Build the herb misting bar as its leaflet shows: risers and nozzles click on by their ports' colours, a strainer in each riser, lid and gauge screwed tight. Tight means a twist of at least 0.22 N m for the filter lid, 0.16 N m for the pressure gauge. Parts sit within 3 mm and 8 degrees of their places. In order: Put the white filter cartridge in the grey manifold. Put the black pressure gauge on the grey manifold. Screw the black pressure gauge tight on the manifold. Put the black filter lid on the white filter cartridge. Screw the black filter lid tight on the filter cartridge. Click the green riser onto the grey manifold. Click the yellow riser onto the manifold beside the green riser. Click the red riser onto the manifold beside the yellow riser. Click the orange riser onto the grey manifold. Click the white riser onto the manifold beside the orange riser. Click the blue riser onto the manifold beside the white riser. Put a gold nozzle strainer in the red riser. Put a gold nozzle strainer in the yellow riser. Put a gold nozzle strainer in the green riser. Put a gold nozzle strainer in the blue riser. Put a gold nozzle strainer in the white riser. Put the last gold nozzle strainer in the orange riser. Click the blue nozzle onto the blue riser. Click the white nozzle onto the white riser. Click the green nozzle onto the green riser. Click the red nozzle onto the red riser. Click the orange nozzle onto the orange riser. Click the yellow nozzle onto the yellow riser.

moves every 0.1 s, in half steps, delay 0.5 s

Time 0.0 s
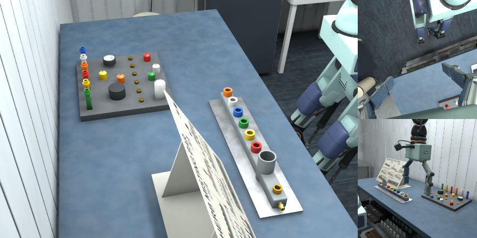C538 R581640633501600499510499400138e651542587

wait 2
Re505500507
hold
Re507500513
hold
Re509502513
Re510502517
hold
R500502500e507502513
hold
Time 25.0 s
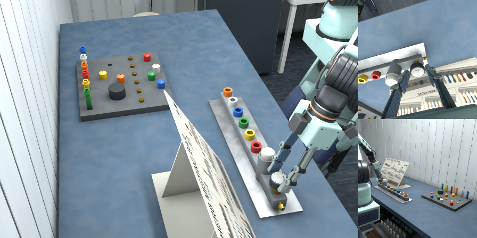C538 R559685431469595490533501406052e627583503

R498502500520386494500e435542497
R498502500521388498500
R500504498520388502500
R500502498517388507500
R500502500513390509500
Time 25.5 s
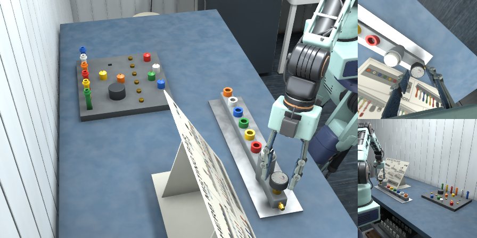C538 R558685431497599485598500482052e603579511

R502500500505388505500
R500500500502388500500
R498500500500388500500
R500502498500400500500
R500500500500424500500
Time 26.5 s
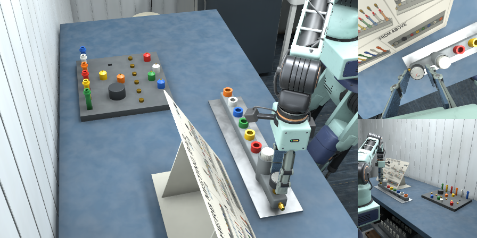C538 R558685430501600501481499598052e590593509

R502500500500500500487
hold
R500500498
hold
R500500500
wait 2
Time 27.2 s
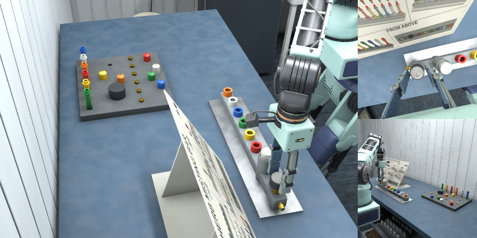C538 R558685430501600501476499597052e590593509

hold
R500500500500508500500
R500500500500548500495
R500500500500592500500
R500500500500612500500e522496492
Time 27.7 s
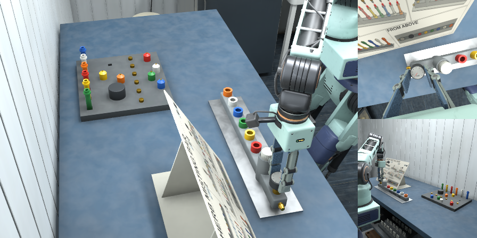C538 R558685430501600501477499597042e590593509

R500500500500616500500
R500500500500616502500
R500500500500614502500
R500500500500614500500
R500500500500614500500
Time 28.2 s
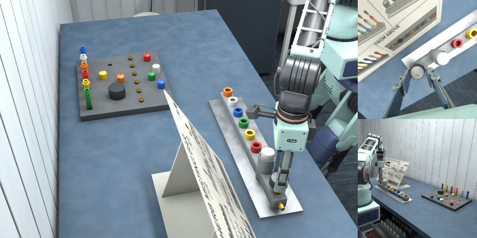C538 R558685430501600501544499590042e592593508

R500500500500616502500
R500498500500616502500
R500498500500616500500
R500498500500614500500e525504489
R502498500500616502500
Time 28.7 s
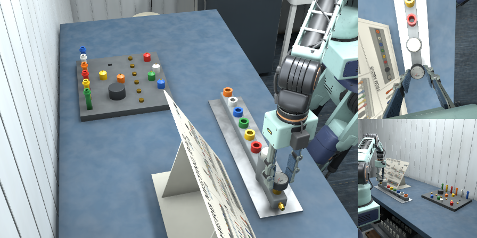C538 R558685430501600501600499503042e597593505

R502498500500616502500
R502498500500614500500
R500498500500614500500
R502498500500616500500
R502498500500616500500
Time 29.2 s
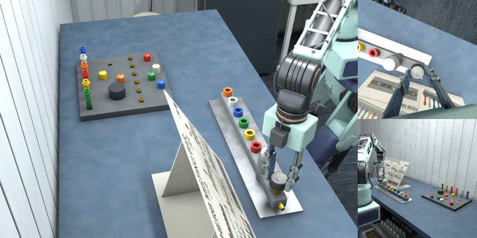C538 R558686430501600500548500412042e602593503

R502498498500616500500
R502498498500614500500
R502498498500614500500
R502498498500606500500
R502498498498568500500
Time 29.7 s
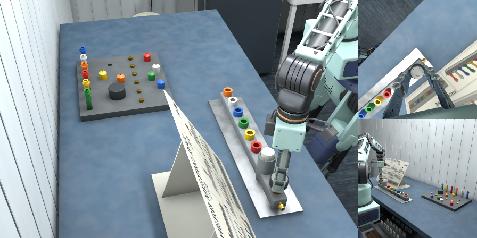C538 R558686430501600501453501412042e606595501

hold
hold
R502498498500500500500
hold
hold
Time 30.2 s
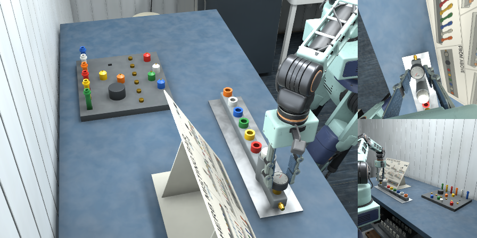C538 R558686430501600501401501485042e609597499

R502498498500498500510
hold
hold
hold
R498500502500492500500
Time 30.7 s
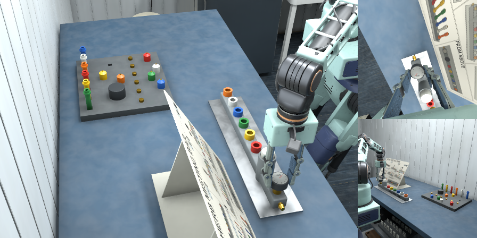C538 R558686430501600501401501488042e609597499

R498500502500452500500
R500500502500408500500e493496503
R500502500500388500500
R500502500500384500500
R498500500500384500500
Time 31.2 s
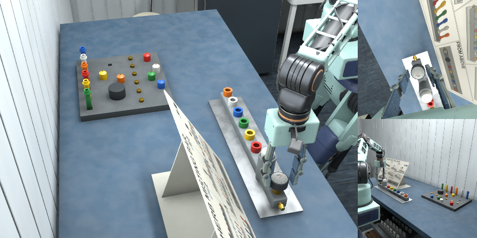C538 R558685430501600501401501485052e609597499

R498498500500386500500
R500498500500386500500
R500500500500384500500
R500502502500384500500
R500500500500386500500
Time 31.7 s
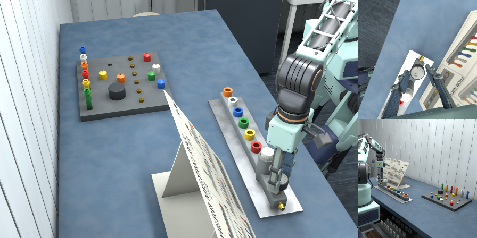C538 R558686430501600500459501409052e606595501

R500500500500386500500
R500500500500386500500
R500500500500386500500e491498504
R500500500500386500500
R500500500500384502500
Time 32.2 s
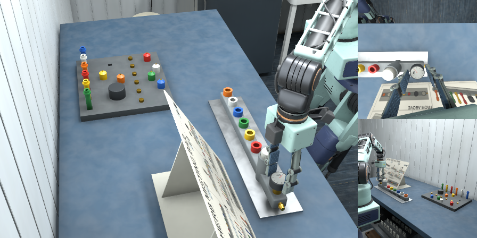C538 R558685430501600500562499422052e601593503

R498500502500386502500
R500500502502386500500
R502502500502384500500
R500502500500384500500
R500500500500384500500
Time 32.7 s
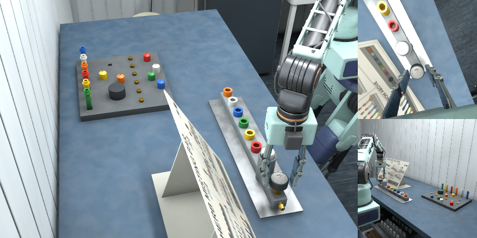C538 R558685430501600500595499530052e597592505

R498500500500386500500
R500500500500392500487
R500500500500432500500
hold
hold
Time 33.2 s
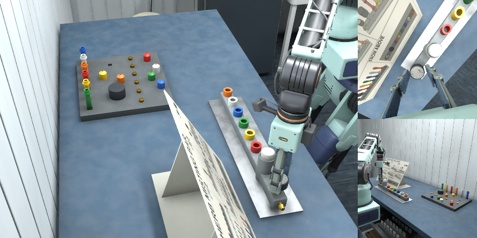C538 R558685430501600500517499599052e592593508

R500500500500508500495
R502500500500548500500
R502500500500592500500
R502500500500612500500
R500500500500616500500
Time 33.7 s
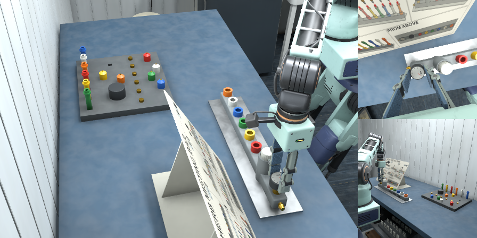C538 R558685430501600500477500597042e590593509

R500500500500616500500e523502488
R500500500500616500500
R500500498500614500500
R500500498500616500500
R500500498500616500500
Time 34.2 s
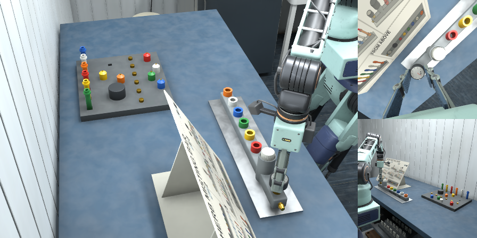C538 R558686430501600501562499578042e593593507

R500500498498616500500
R500500498498614500500
R500498498500616500500
R500498498500616500500
R500498498498616500500e522502490
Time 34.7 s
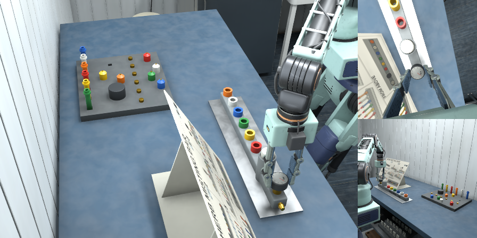C538 R558686430501600501600499491042e598593505

R500498498498616500500
R500498498500614502500
R500498500500614502500
R500498500500616500500
R500498500500616500500
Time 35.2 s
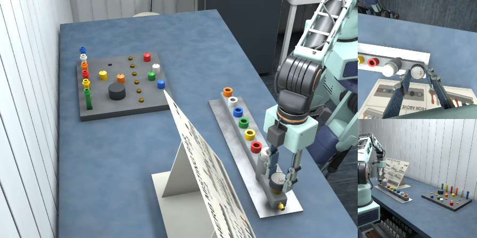C538 R558686430501600501538500407042e603594502

R500498500500616500500
R502498500500614500500
R502498500500608502500
R502498500500566500500
R502498500500522500500
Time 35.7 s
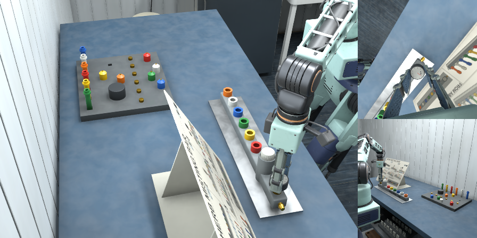C538 R558686430501600501435501424042e607596500

hold
hold
R502498500500500500510
hold
hold
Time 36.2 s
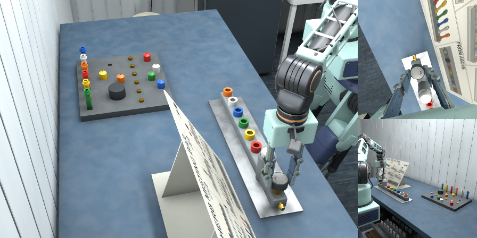C538 R558686430501600501401501487042e609597499

hold
R498502502500492500500
R500500502500452500500
R500500500500408500500e495496503
R500500500500388500500
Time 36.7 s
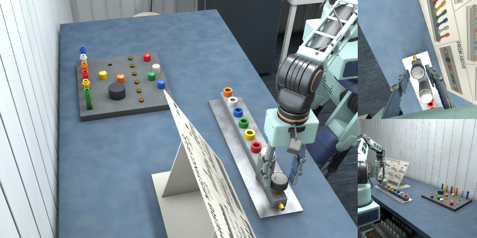C538 R558686430501600501401501487052e609597499

R498502500500384500500
R498500500500384500500
R500500500500384500500
R500500500500386500500
R500500500500386500500
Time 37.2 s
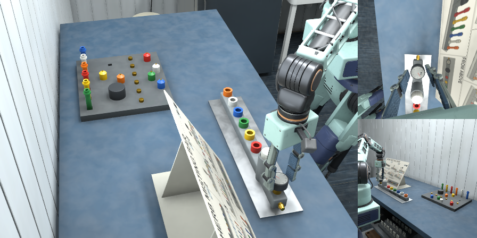C538 R558686430501600501432501427052e608596500

R500500502500386500500
R500500500500384500500
R498500500500386500500
R500500500500386500500
R500500500500384500500e491498506
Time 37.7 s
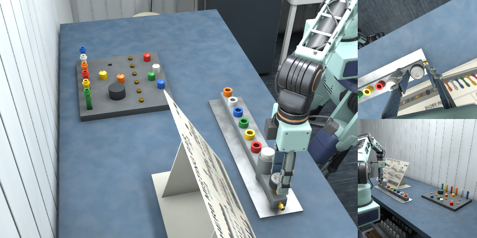C538 R558686430501600501534500406052e603594502

R500500500500384500500
R500500500500386500500
R500500500500386500500
R500500502500386500500
R500500500500386500500
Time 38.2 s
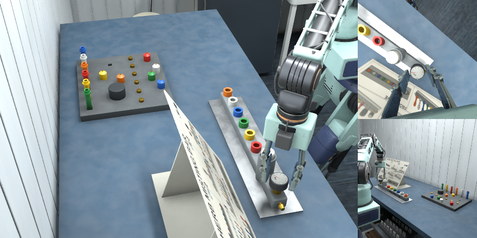C538 R558686430501600500597499476052e599593504

R500500500500384500500
R500502500500384500500
R500502500500384500500
R500500500500394500487
R500500500500434502500
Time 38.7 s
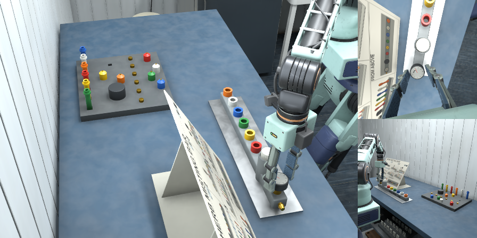C538 R558686430501600500557499582052e594593507

hold
R500500500500498500500
R500500500500508498500
R500500500500548500495
R500500500500592500500
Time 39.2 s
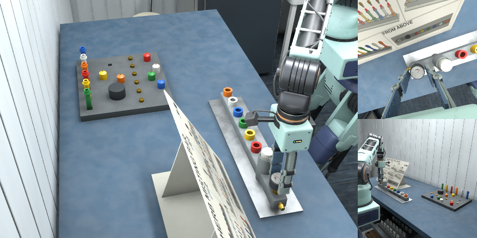C538 R558686430501600500477500597043e590593509

R500500500500612500500
R500500500500616500500e525496489
R500498500500616500500
R500498500500614500500
R500498500500614500500
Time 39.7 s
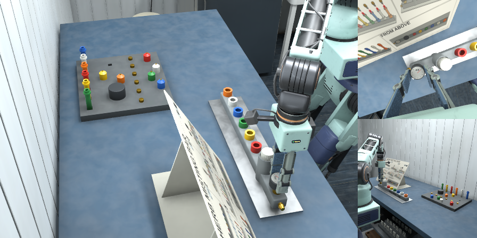C538 R558686430501600500512499599042e591593508

R500498498500616500500
R500498498500616500500
R500498498500616500500
R500498498500616500500
R500498498500614500500
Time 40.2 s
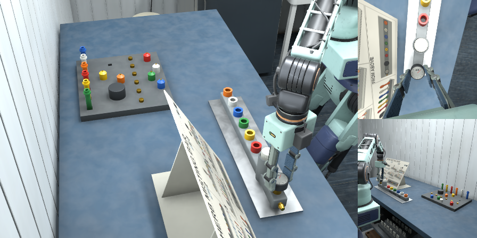C538 R558686430501600500597499524042e596593506

R500498498500616500500
R500498498500616500500
R500498500500614502500e522504490
R500498500500614502500
R500498500500616500500
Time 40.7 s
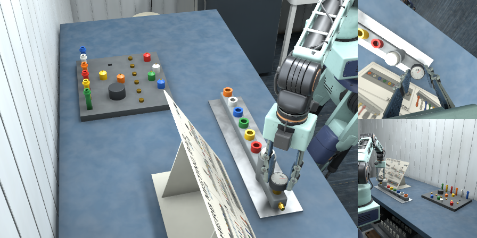C538 R558686430501600501574500433042e601593503

R500498500500616500500
R500498500500614500500
R502498500500616500500
R502498500500616500500
R502498500500608500500e520510490
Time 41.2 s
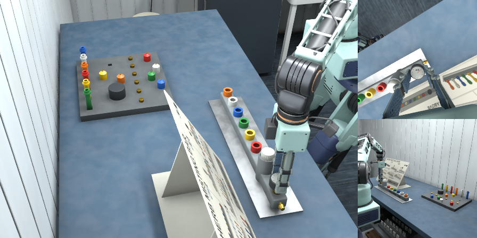C538 R558686430501600501463501407042e605595501

R502498500500566500500
hold
R502498500500504500500
hold
hold
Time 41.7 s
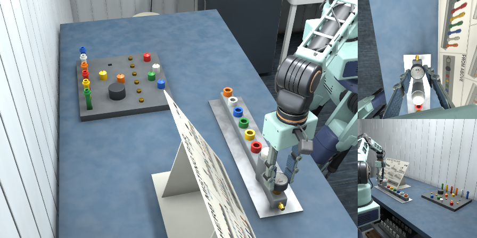C538 R558686430501600500403501477042e609597499

R502498500500498500510
hold
hold
hold
R498500500502492500500
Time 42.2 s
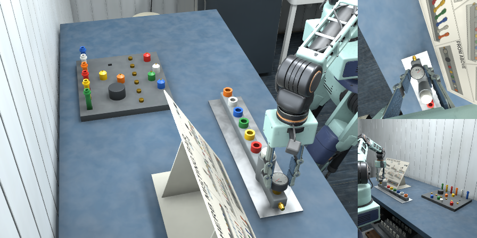C538 R558686430501600500401501487042e610597499

R500500500502454500500
R500500500500414500500
R498500502498394500500
R500500502500392500500
R500502500500390500500
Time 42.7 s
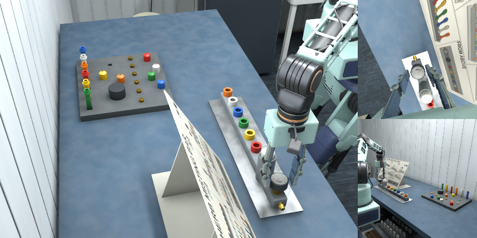C538 R558686430501600501401501484052e610598499

R500500498500390500500
R498498500500390500500
R500498500500390500500
R500500502500392500500
R500502500500390500500
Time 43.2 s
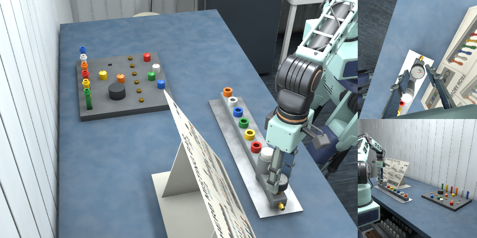C538 R558686430501600500454501411052e606595501

R500500500500392500500e491498504
R500500500500392500500
R500500500500392500500
R498500500500390500500
R500500500500390500500
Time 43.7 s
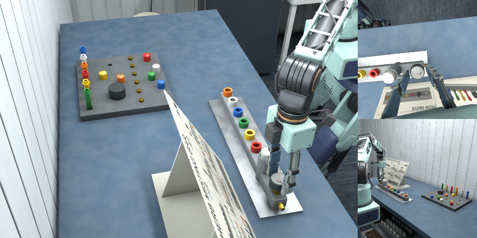C538 R558686430501600500562499422052e601594503

R500500500500392500500
R500500500500392500500
R500502502500390502500
R500502502500390502500
R500500500502390500500
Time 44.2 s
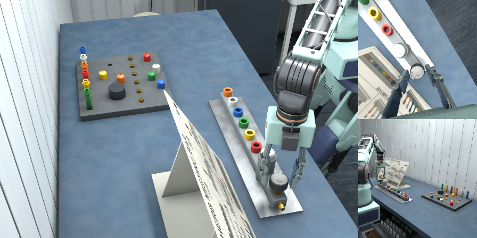C538 R558686430501600500599499514052e598593505

R500500500502390500500
R500500500500398500487
R500498500500438500500
R500500500500478500500
hold
